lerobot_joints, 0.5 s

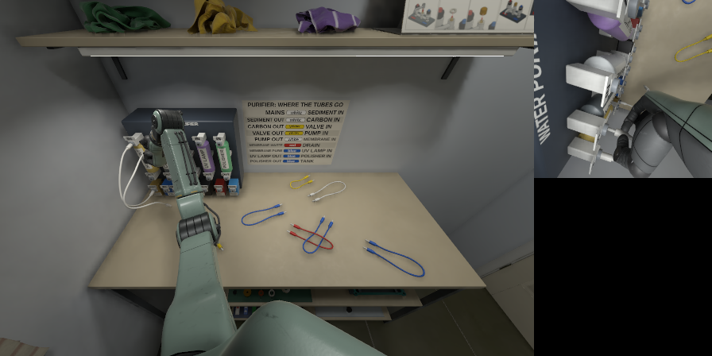R joints 40 57 76 30 -99 150, 771 -407 339, 98 8 -18, -18 1 -98, 0, tips 22 43 128, 25 67 130, 8 54 75, -13 52 68. Torso joints 572. Base. Head -63 43. Camera 67 -74 758, 33 -66 -68, -89 -45 0
{"j1.pos": 40.0, "j2.pos": 56.7, "j3.pos": 76.4, "j4.pos": 29.7, "j5.pos": -99.2, "j6.pos": 150.0, "grip.pos": 0, "thumb_x.pos": 22.3, "thumb_y.pos": 42.6, "thumb_z.pos": 127.9, "index_x.pos": 24.6, "index_y.pos": 67.3, "index_z.pos": 130.4, "middle_x.pos": 7.8, "middle_y.pos": 54.4, "middle_z.pos": 75.2, "ring_x.pos": -13.5, "ring_y.pos": 51.5, "ring_z.pos": 67.5, "t1.pos": 572.4, "forward.pos": 0.0, "left.pos": 0.0, "turn_left.pos": 0.0, "pan.pos": -63.5, "tilt.pos": 42.9}

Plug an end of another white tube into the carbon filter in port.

{"j1.pos": 39.7, "j2.pos": 55.5, "j3.pos": 79.2, "j4.pos": 29.8, "j5.pos": -100.5, "j6.pos": 151.1, "grip.pos": 0, "thumb_x.pos": 27.0, "thumb_y.pos": 65.7, "thumb_z.pos": 113.3, "index_x.pos": 29.1, "index_y.pos": 45.8, "index_z.pos": 116.9, "middle_x.pos": 7.8, "middle_y.pos": 54.4, "middle_z.pos": 74.9, "ring_x.pos": -13.5, "ring_y.pos": 52.0, "ring_z.pos": 67.1, "t1.pos": 572.4, "forward.pos": 0.3, "left.pos": 0.0, "turn_left.pos": 0.0, "pan.pos": -63.3, "tilt.pos": 42.9}
